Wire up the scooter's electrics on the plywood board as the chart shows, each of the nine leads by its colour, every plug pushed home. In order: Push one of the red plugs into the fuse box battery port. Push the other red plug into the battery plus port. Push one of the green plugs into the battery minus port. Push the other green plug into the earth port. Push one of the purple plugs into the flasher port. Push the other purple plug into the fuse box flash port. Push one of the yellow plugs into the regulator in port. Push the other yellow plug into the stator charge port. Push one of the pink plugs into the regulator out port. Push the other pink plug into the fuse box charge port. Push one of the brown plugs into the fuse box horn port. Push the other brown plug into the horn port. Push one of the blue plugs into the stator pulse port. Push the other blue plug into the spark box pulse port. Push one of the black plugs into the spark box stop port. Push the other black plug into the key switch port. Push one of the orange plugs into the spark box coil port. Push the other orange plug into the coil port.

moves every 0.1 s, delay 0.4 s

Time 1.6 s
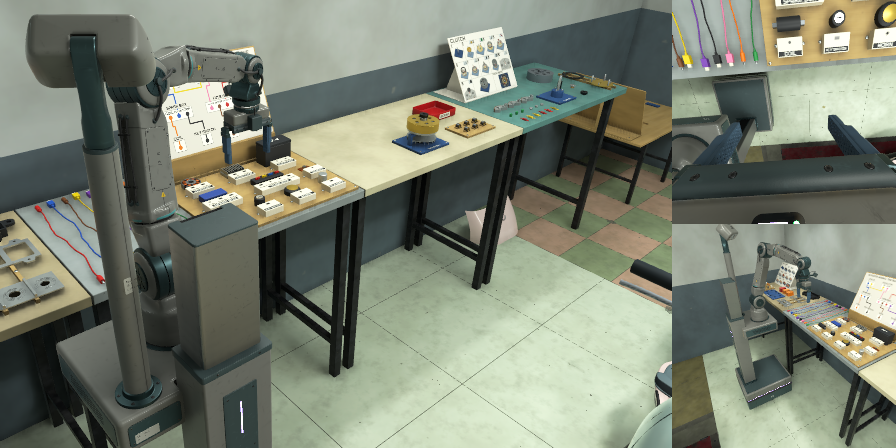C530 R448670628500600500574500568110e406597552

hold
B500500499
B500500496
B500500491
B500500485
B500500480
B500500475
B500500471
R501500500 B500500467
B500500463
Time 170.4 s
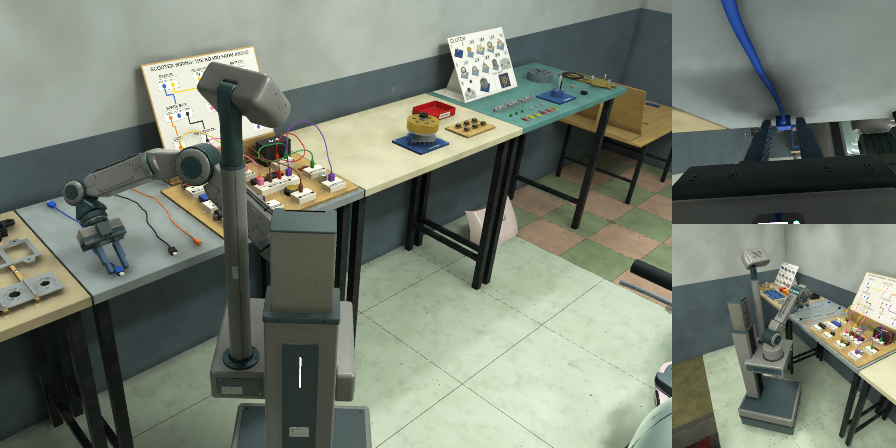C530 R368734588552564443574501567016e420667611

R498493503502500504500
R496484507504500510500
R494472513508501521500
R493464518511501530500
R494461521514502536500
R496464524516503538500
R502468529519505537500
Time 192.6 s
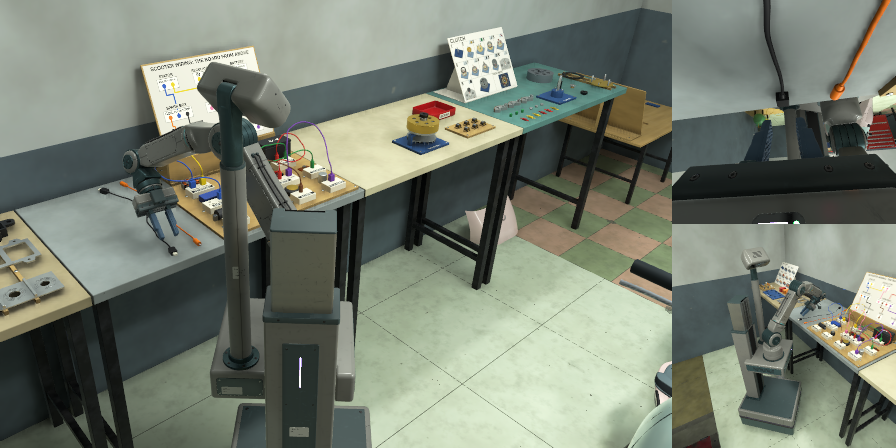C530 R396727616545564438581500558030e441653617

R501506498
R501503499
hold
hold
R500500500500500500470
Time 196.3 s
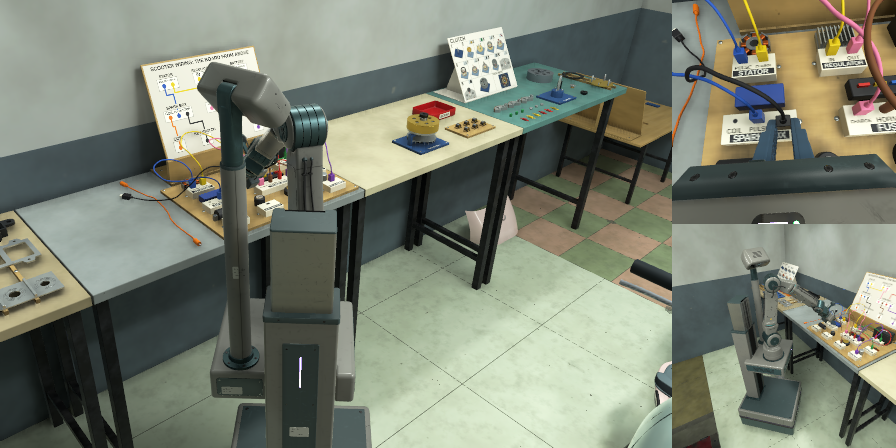C530 R428722685456576548574500567017e484631589

hold
hold
hold
hold
R501501500
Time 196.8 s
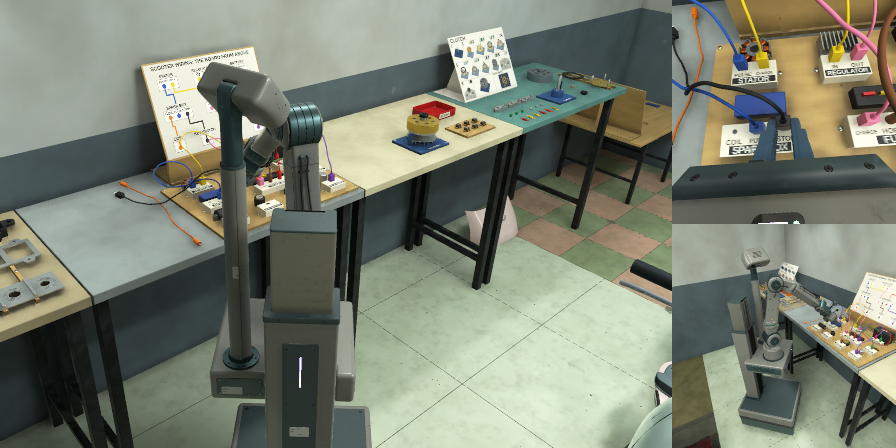C530 R426723686456576548574500567017e483631590

R501502500499501499500
R501504500
R500505500
R500506500
R500505500
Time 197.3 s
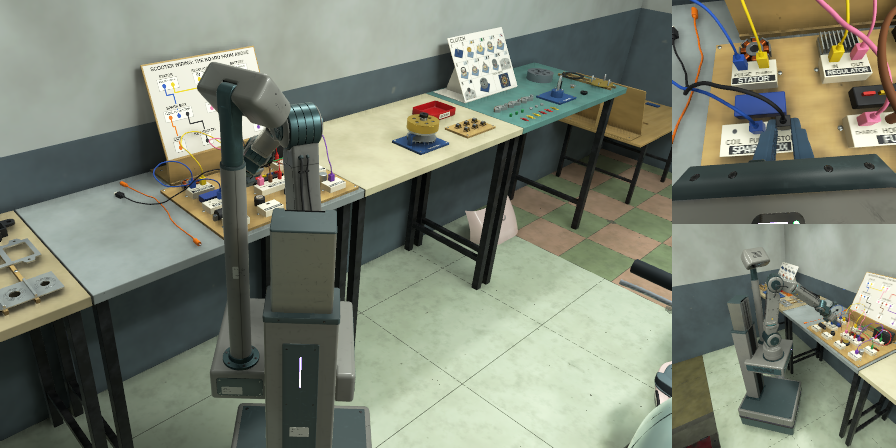C530 R426723686457577548574500567017e483631590

R500504500
R500504500
R500504500
hold
hold
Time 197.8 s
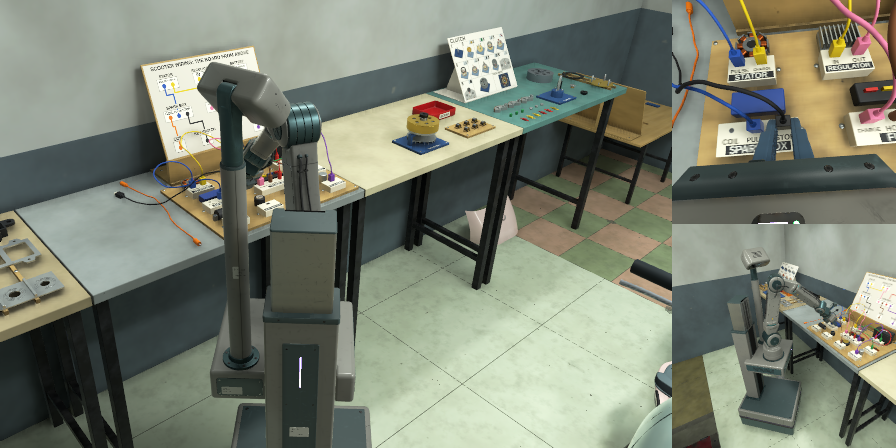C530 R426725686457577548575500567017e482631591

hold
R500506500
R500509500
R500510500
R500511500
R500511501
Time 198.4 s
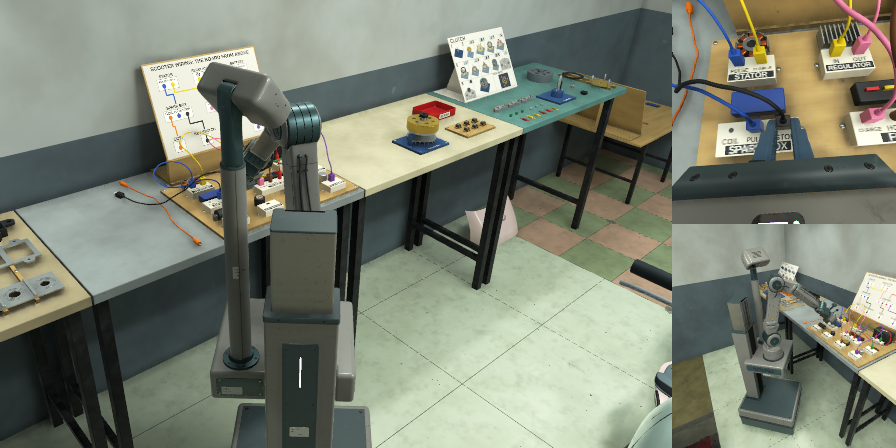C530 R426725686457577548575500567017e482631592

R500507500499500499500
R500505500
R500502500
R500500500
R500498500
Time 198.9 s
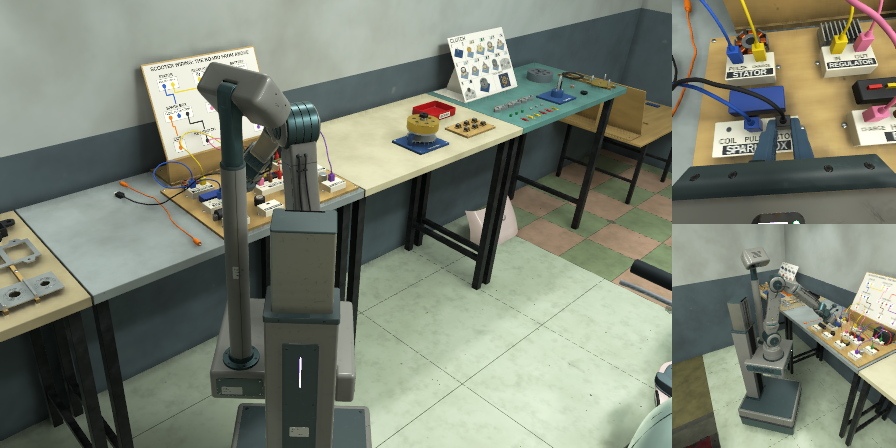C530 R426727686457576548575500567017e481632592

hold
hold
hold
R500498500500500500510
R500498500500500500509
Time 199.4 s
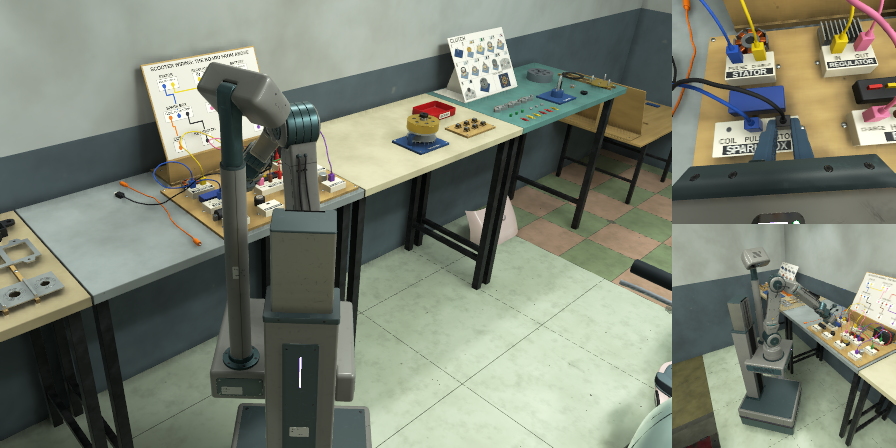C530 R426727686458577548575500567017e481632592

hold
R500500500
hold
hold
R504494496
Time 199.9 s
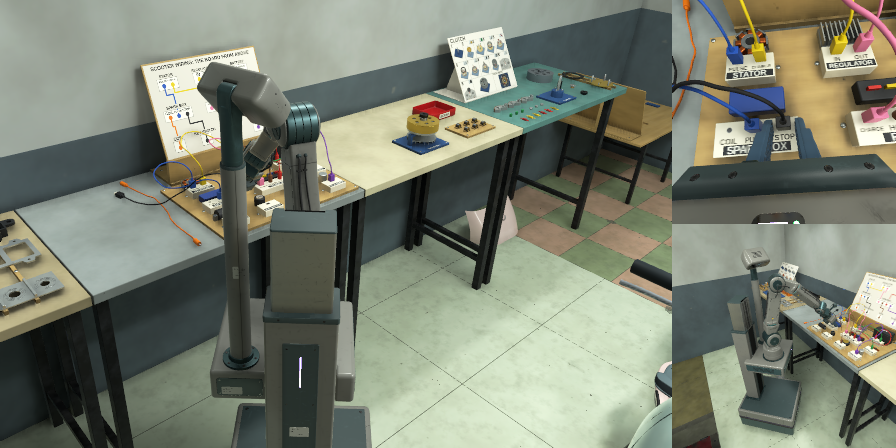C530 R426726686458577547575500567026e481632592

R507485492500501501500
R510468487498503503500
R511454485495507505504
R510442489490514509500
R504439494485520513500
R491446500483522515500
R478457502482523516500
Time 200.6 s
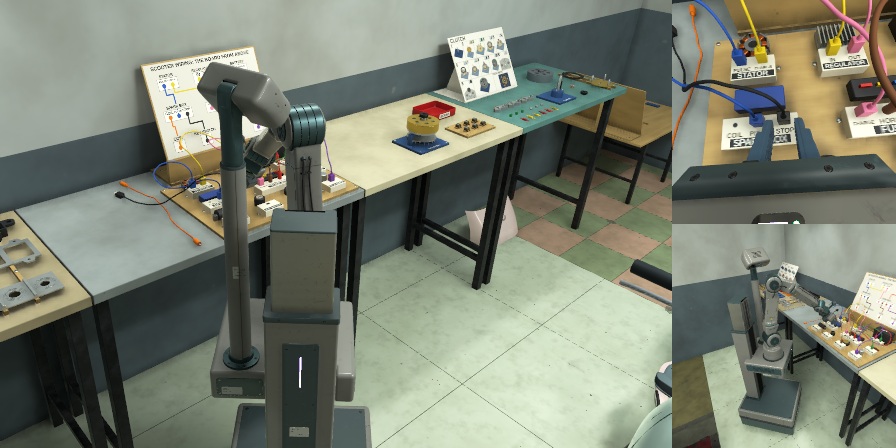C530 R429718683457577547576503565026e488630583

R463473505481525517500
R452487507480527519500
R447500507479528520500
R448506507479528520500
R450510507479528520500
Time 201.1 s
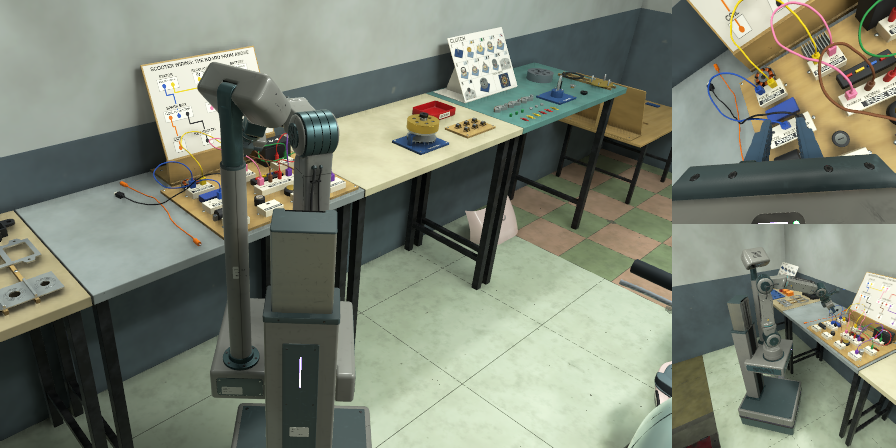C530 R426691681456579542589535529030e490630580

R451512506479529520500
R452513506479529520500e475506521
R452512506479528520500e473507519
R452513506479528520500
R453513507479529520500
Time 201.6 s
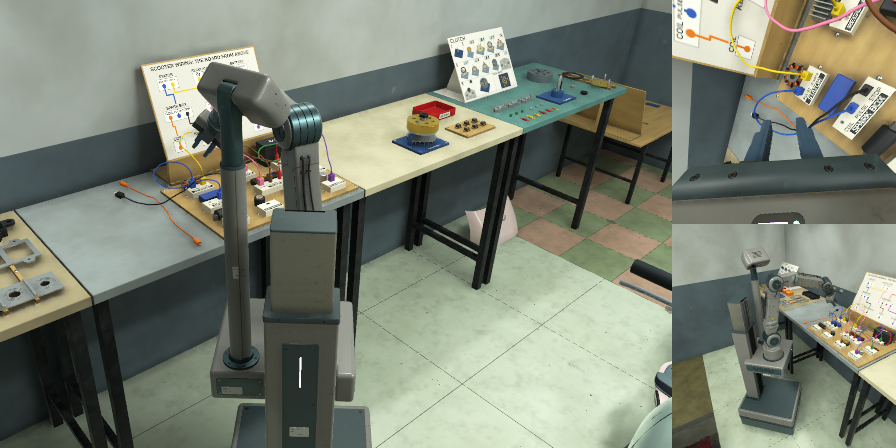C530 R400693684449579535573561469030e479632593

R452513507479529520500
R449514506479529520500
R447516506479528520500
R446519507479528520500
R446525508480527519500
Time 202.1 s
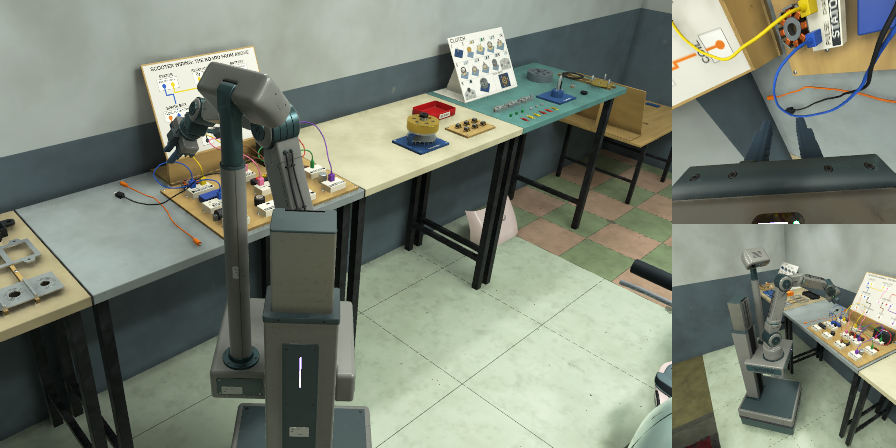C530 R375699686441574533523555420030e464636602

R450531507482525517500
R464535505486520514500
R480535503490515511500
R494527502494510507500
R499518500497505504500
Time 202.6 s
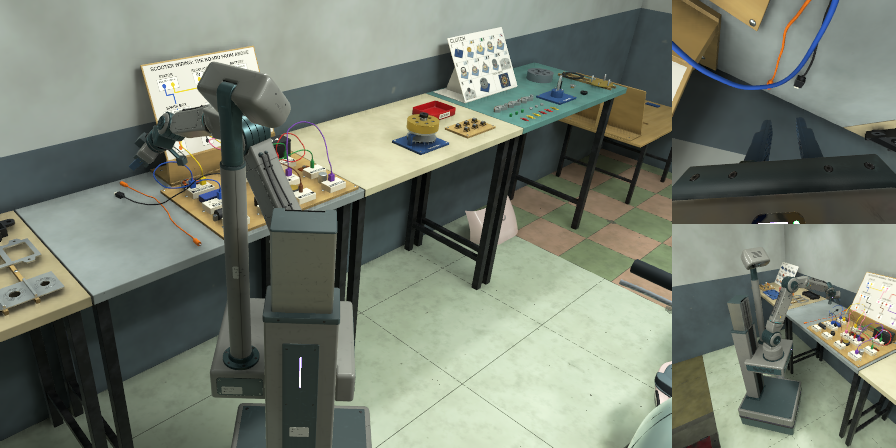C530 R348710689436567537467519408030e444647608

R501508500499502501500
hold
hold
hold
hold
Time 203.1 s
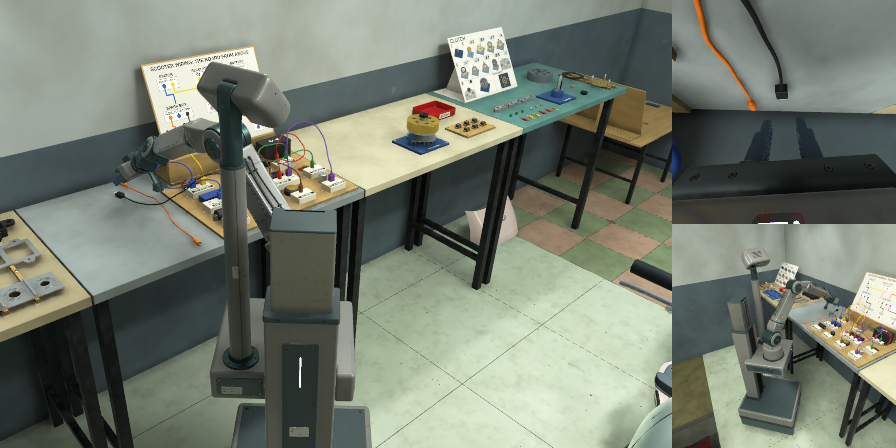C530 R340723689435564541448500415030e439651611

R498506501
R496512502
R495519503499500501500
R495519504
R496518504
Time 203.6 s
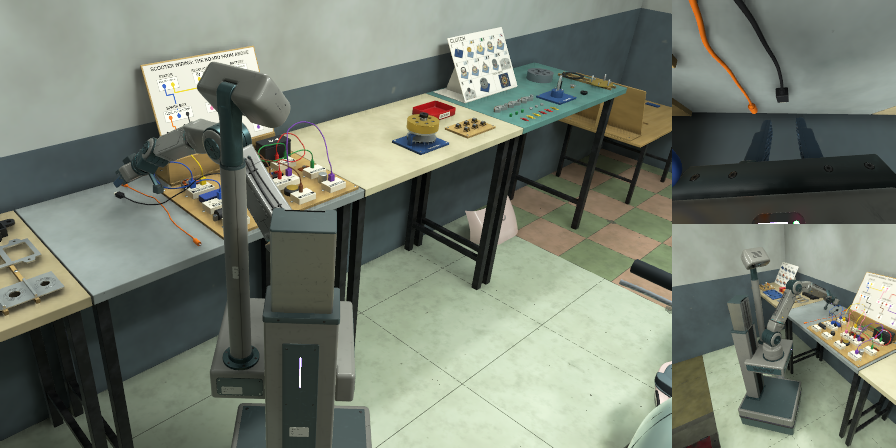C530 R340724689435564541447501415030e438652611

R495514503
R497509501
R499506501
hold
hold
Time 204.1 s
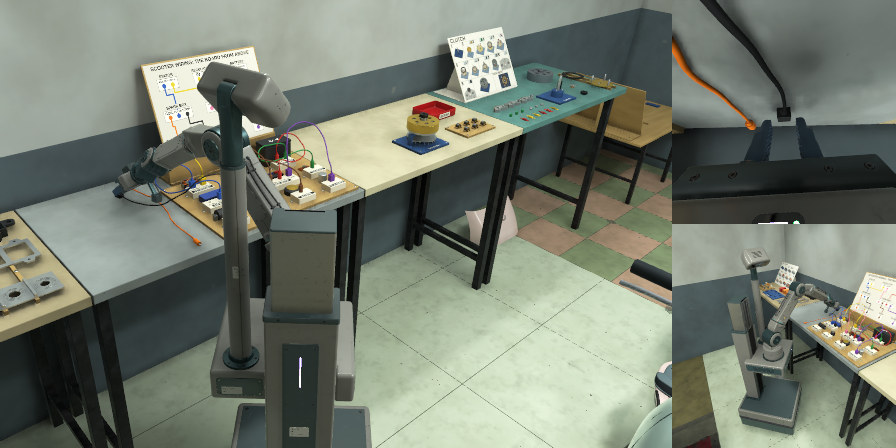C530 R338733691435564540447499415030e436656617

hold
R500500500500500500470
hold
hold
hold
hold
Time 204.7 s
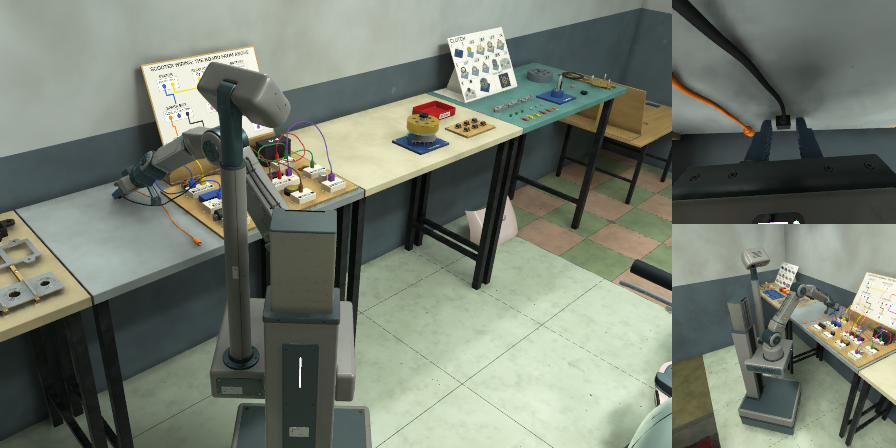C530 R337735691434564540447499415030e436657618

hold
R503492500501498499500
R507482499503496497500
R513464498506492495500
R517452496509488492500
R522440495512484489500
R526437494515481486500
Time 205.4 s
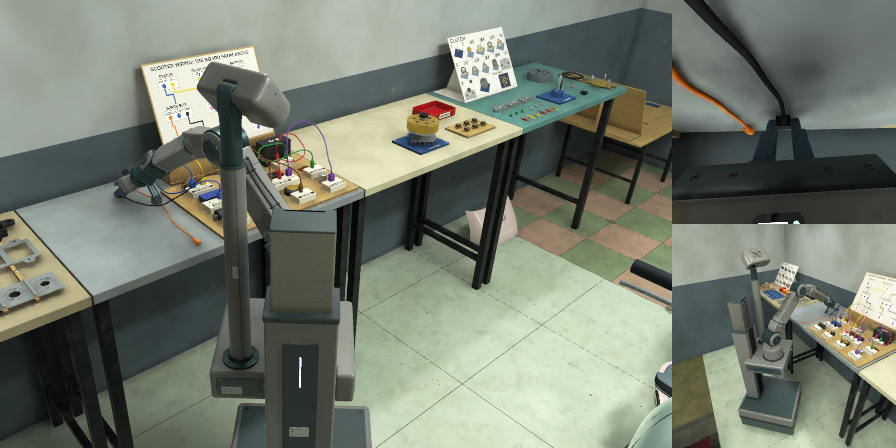C530 R338732691434564540450502414017e437655616

R532438493517478484500
R539443493518475483500
R548450492519474482500
R555460489520473481500
R561472487521472481500
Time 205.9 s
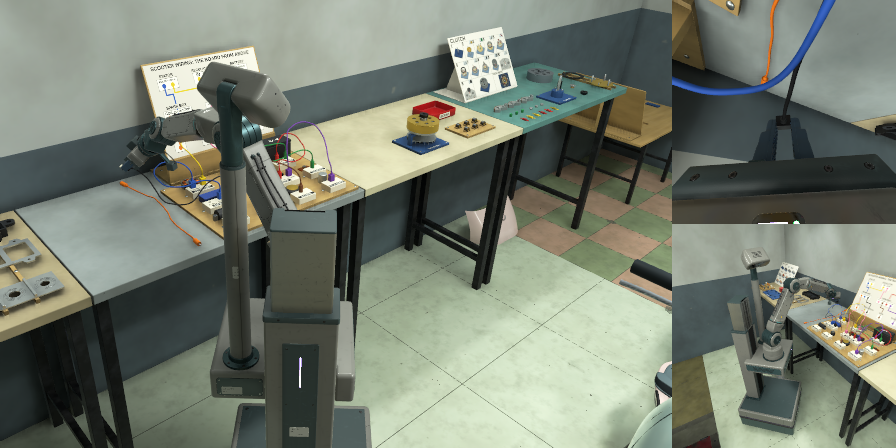C530 R350704689436568536479530407017e448644607

R564482487521471481500
R565492488521471480500
R564497487522471480500
R565501487522471480500
R566501486521471480500
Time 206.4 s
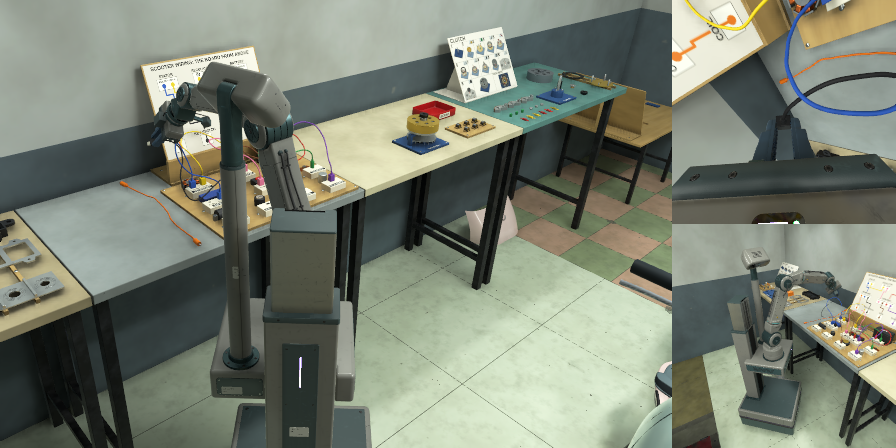C530 R378685684441574533535560428017e469634598

R566501486521471479500
R567501487521472480500
R569502487521472480500
R570504487521472481500e535504467
R568511487520474481500
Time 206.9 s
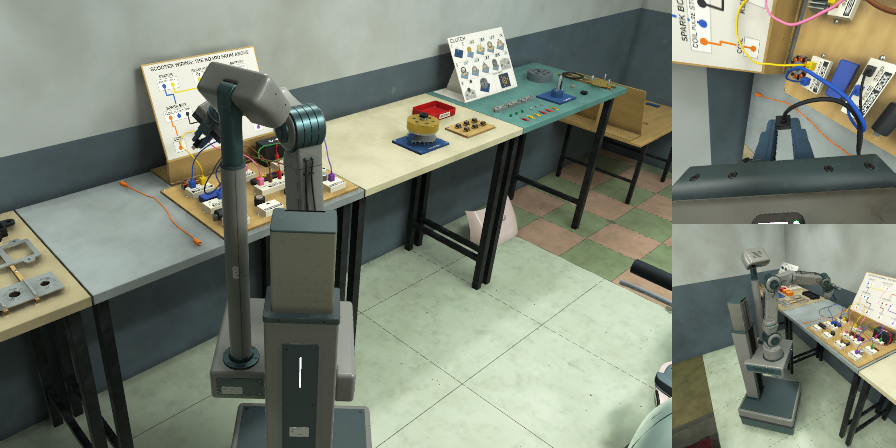C530 R411684679449578536579559483017e487630583

R565520488519475483500
R554536492517477484500
R541550496515480485500
R523558501513483487500
R509556503510487490500
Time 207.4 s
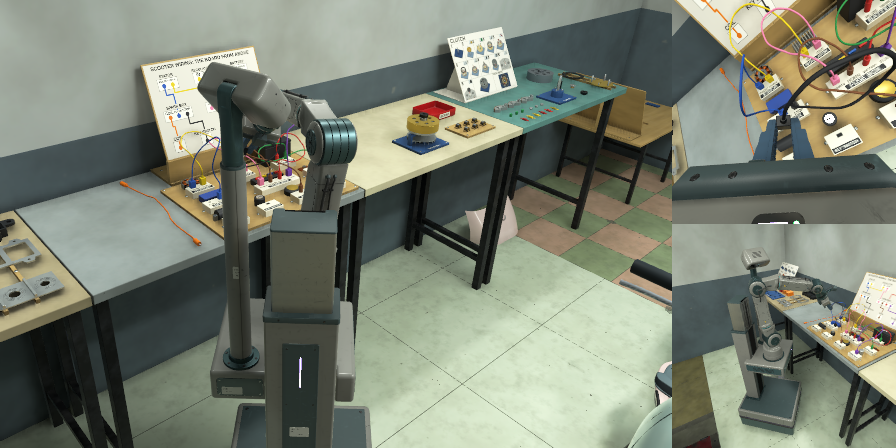C530 R446688673455578543587528541017e505632567

R501548504506492494500
R498538504503496497500
R498525502
R499515501
R500507501
